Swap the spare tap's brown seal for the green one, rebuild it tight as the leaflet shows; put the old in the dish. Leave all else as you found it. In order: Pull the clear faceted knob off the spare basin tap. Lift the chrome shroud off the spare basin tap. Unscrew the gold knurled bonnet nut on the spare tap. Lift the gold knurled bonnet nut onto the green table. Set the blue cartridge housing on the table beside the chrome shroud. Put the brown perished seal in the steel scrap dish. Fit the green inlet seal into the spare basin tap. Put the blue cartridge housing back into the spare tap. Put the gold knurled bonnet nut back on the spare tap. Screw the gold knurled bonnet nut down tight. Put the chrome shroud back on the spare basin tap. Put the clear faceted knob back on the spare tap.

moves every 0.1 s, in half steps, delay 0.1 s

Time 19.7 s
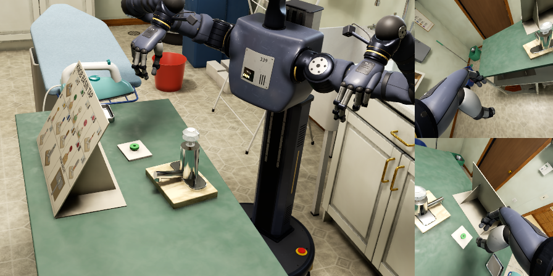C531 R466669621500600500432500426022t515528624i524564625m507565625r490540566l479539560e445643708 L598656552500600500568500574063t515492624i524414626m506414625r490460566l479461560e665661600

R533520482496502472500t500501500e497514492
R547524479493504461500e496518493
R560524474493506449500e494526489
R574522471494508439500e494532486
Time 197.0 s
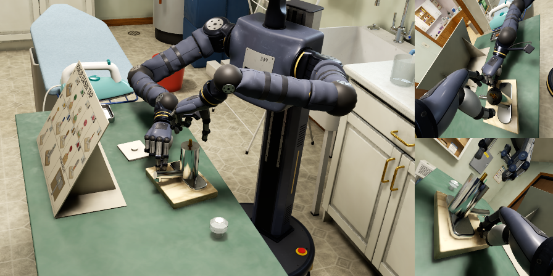C531 R480726583496585448494448415000t516548622i525553626m506551626r490542558l478542553e450710702 L500690573500600501590500455067t515494625i524412626m506413625r490459564l478460557e596657571

L532538410501460499500r500500502l501500501
L539550394500454500500
L543552387499452499500e541512500
L544552385499450499500l500501501e533510500
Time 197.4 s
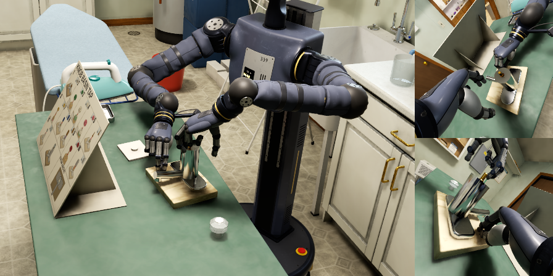C531 R480726583496585448494448415000t516548622i525553626m506551626r490542558l478542553e450710702 L507696555500600501598500483067t515494625i524412626m506413625r490459566l479460559e604659570

L542552388499450499500e523514499
L538550395499452499500e514514500
L534546408497456500500e511510500
L525542433499468501500
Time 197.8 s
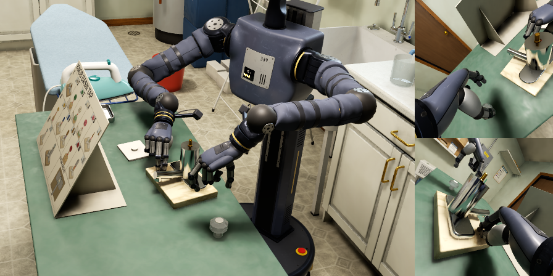C531 R480726583496585448494448415000t516548622i525553626m506551626r490542558l478542553e450710702 L517706531501600501598499520067t515494625i524412626m506413625r490459566l478461560e609662570

L514540456500480500500
L506546473499490499500
L501546484
L500532492
